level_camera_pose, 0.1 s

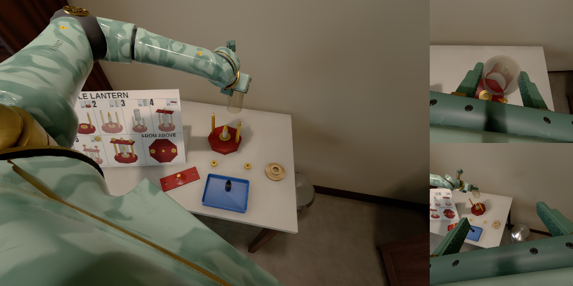R 367 41 81, -12 50 86, 97 -11 20, 110. L 75 417 554, 29 74 61, 91 0 -42, 58. Base. Head 37 53. Camera 1489, 0 80 60, 100 0 0
R592510270488550586597489520110 L519604388529574561591500458058 B500500500 E500500

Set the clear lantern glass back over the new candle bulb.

R592510270489550586597489520110 L512612384528574561591500458052
